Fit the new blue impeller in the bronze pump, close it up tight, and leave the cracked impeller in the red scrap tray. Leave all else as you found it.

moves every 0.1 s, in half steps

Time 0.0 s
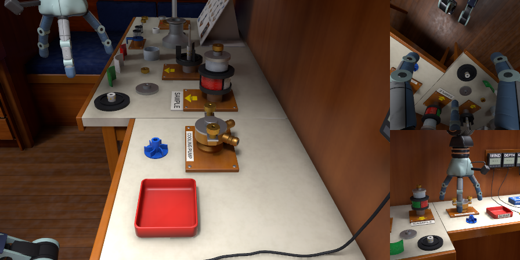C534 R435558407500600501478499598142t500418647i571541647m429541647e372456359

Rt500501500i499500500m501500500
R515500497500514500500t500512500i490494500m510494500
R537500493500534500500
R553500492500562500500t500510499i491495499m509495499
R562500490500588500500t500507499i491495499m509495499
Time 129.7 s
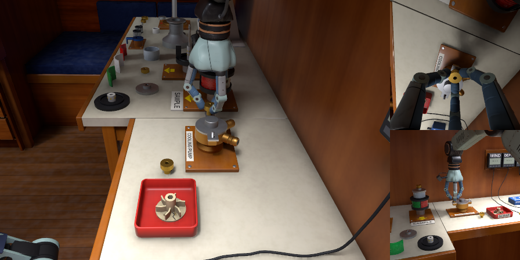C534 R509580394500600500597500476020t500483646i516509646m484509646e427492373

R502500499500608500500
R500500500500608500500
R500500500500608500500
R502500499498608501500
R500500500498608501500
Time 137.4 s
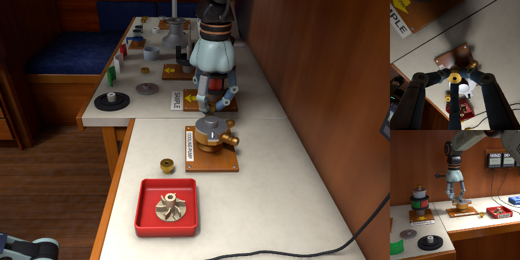C534 R509580394500600500548500413020t500482646i515509646m484508646e428493373

R499498498500608500500
R500500500500608500500
R500498500500608500500i484491491m515491492
R500498500499608498500
R498498501497608500500
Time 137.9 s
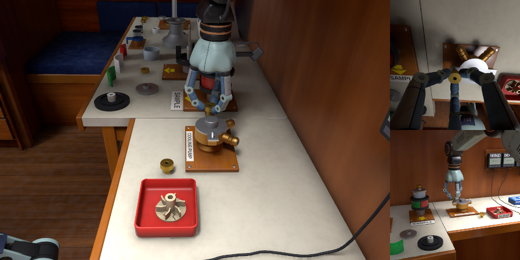C534 R509580394500600500450500413020t500482646i515509646m484509646e428493373

R498498501498608501500
R500500500500600500500
R500498500500562500500
R500498500500522500500
Rt500509496i488494494m510493495
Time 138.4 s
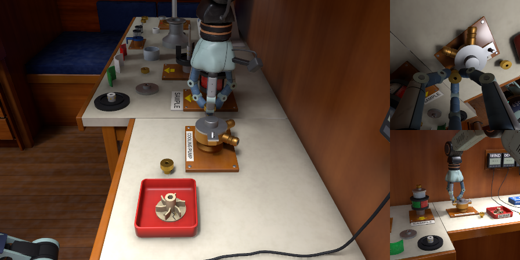C534 R509580394500600500410500456020t500483646i515509646m484509646e428493373

hold
Rt500506497i491495496m508495496
Rt500502499i497498499m503498499
R498500501500490500500t500499500i501500500m499500500
R500500500500454500500t500497500i502501500m497501500
R500500500500416500500t500497500i503502500m497502500
R500502500500400500500
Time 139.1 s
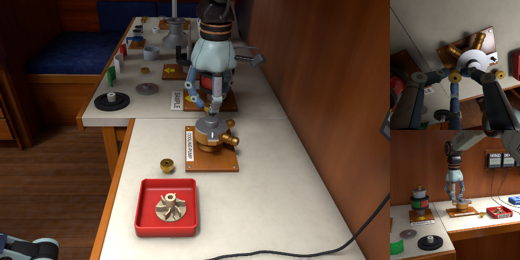C534 R509580394500600500430500428026t500479646i518510647m481510647e428493373

R500500500500396500500i503501500m500501500
R500500500501394502500t500499500
R500500500501396502500t500499500m500501500
R500500500502394499500t500499500m499500500
R500500500502396499500t500499500
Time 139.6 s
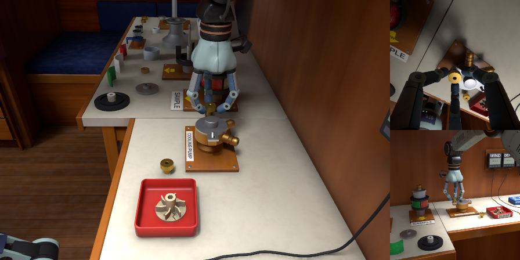C534 R509580394500600500513500401029t500478646i520511647m480512647e428493373

R500500500501396502500
R500500500501396502500
R500500500500398500500
R500500500500396500500
R500500500501394502500
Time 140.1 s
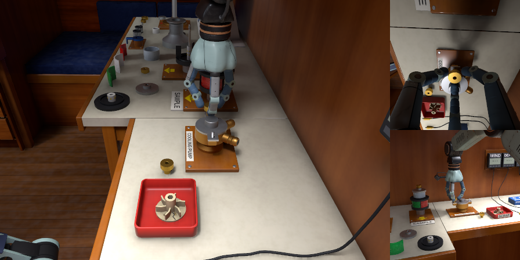C534 R509580394500600500594500466030t500477646i520511647m480511647e428493373

R500500500501394502500
R500500500500394500500
R500500500500396500500
R500500500501396502500
R500500500501394502500
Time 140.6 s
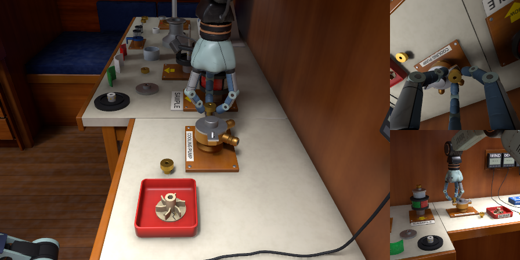C534 R509580394500600500579500561030t500477646i520511647m480511647e428493373

R500500500502394499500
R500500500502396499500
R500500500500396500500
R500500500500394500500
R500500500500396500500
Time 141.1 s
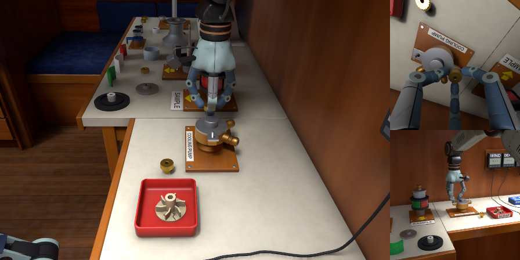C534 R509580394500600500491500600030t500477646i520511647m480511647e428493373

R500500500500396500500
R500500500501396502500
R500500500501402502500
R500500500500440500500
R500500500500480500500
